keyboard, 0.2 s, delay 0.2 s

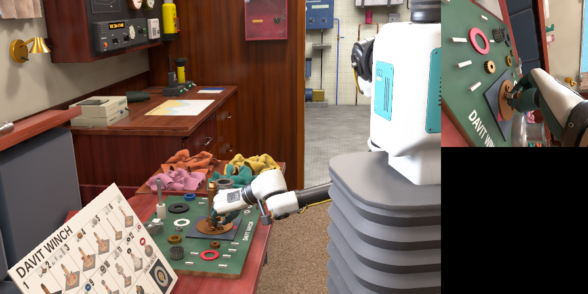R -27 621 1299, -25 80 55, -97 -19 -16, 3, tips 15 34 125, 16 60 126, 6 44 68, -10 41 61, -22 40 55. Base. Camera 677, -1 28 96, 100 4 0

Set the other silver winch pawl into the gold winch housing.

> f2 x3
